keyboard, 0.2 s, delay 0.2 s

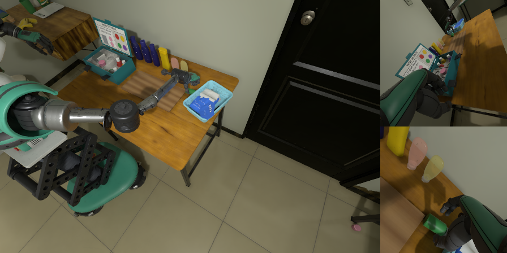R -52 764 725, 4 100 -1, 42 -1 91, 51, tips 15 14 124, 24 80 125, 7 80 125, -10 40 66, -22 39 60. L -897 606 916, 17 99 1, -99 17 -2, 22, tips 15 -29 125, 21 -65 125, 4 -65 126, -13 -66 122, -28 -68 109. Base. Camera 1528, -6 86 51, 100 7 0

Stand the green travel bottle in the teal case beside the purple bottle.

R> f5
